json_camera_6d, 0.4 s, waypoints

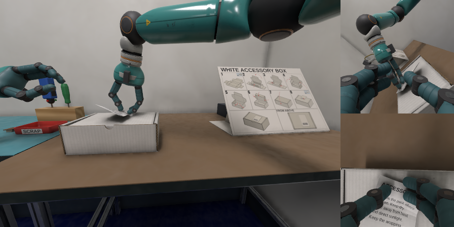R -156 -20 400, -27 85 44, 96 21 19, 16, tips 0 -17 145, 12 16 146, -12 16 146. L -313 -82 300, 100 0 5, 3 87 -48, 17, tips 0 18 146, 12 -17 147, -12 -17 147. Base. Head 0 12. Camera 967, 0 -98 -21
{"right": {"position": [-0.156, -0.020, 0.400], "rotation": [-0.075, -0.477, 0.876, 0.959, 0.205, 0.194], "gripper": 0.016, "thumb": [0.000, -0.017, 0.145], "index": [0.012, 0.016, 0.146], "middle": [-0.012, 0.016, 0.146]}, "left": {"position": [-0.313, -0.082, 0.300], "rotation": [0.045, -0.484, -0.874, 0.029, 0.875, -0.483], "gripper": 0.017, "thumb": [0.000, 0.018, 0.146], "index": [0.012, -0.017, 0.147], "middle": [-0.012, -0.017, 0.147]}, "base": [0.000, 0.000, 0.000], "head": [-0.001, 0.212]}

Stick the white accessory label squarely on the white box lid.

{"right": {"position": [-0.153, -0.008, 0.405], "rotation": [-0.074, -0.475, 0.877, 0.962, 0.199, 0.189], "gripper": 0.032, "thumb": [0.000, -0.017, 0.145], "index": [0.012, 0.016, 0.147], "middle": [-0.012, 0.047, 0.151]}, "left": {"position": [-0.289, -0.071, 0.299], "rotation": [0.177, -0.291, -0.940, -0.157, 0.935, -0.319], "gripper": 0.026, "thumb": [0.000, 0.022, 0.146], "index": [0.012, -0.021, 0.147], "middle": [-0.012, -0.021, 0.147]}, "base": [0.000, 0.000, 0.000], "head": [-0.004, 0.214]}
